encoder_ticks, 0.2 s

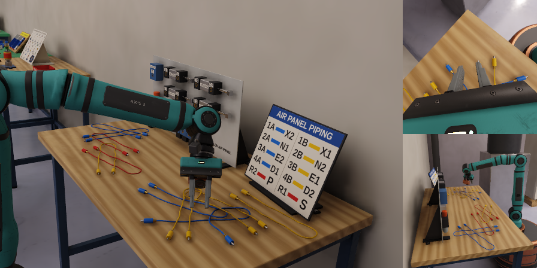R joints 8 -2 108 -33 85 -69, 573 -191 99, -21 -52 -83, -92 38 0, 28. Base. Camera 193 -1059 617, 38 87 -32, 92 -38 5
2136,2021,3271,1675,3017,1261,28,0,0,2048

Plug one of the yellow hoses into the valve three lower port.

2120,1996,3285,1709,3088,1356,28,0,0,2048
